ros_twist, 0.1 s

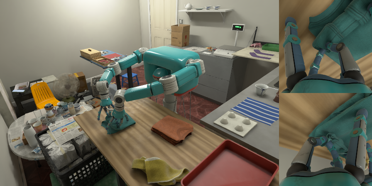R 589 -37 54, 9 25 -96, -2 97 25, 1, tips 0 -5 123, 84 0 118, 0 10 123, -75 0 122. L 593 97 56, 9 -19 -98, -1 -98 19, 1, tips 0 8 123, 82 0 119, 0 -7 124, -75 0 122. Base. Camera 1027 943 760, -53 -71 -46, -78 62 -7

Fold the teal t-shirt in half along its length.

right_twist: {linear: {x: -0.029, y: 0.002, z: 0.002}, angular: {x: -0.01, y: 0.10, z: 0.00}}
right_gripper: {position: 0.000}
right_thumb: {thumb_x: 0.000, thumb_y: 0.000, thumb_z: 0.000}
right_index: {index_x: 0.000, index_y: 0.000, index_z: 0.000}
right_middle: {middle_x: 0.000, middle_y: 0.000, middle_z: 0.000}
right_ring: {ring_x: 0.000, ring_y: 0.000, ring_z: 0.000}
left_twist: {linear: {x: -0.026, y: -0.001, z: 0.002}, angular: {x: 0.07, y: 0.17, z: 0.00}}
left_gripper: {position: 0.000}
left_thumb: {thumb_x: 0.000, thumb_y: 0.000, thumb_z: 0.000}
left_index: {index_x: 0.000, index_y: 0.000, index_z: 0.000}
left_middle: {middle_x: 0.000, middle_y: 0.000, middle_z: 0.000}
left_ring: {ring_x: 0.000, ring_y: 0.000, ring_z: 0.000}
cmd_vel: {linear: {x: 0.000, y: 0.000}, angular: {z: 0.00}}
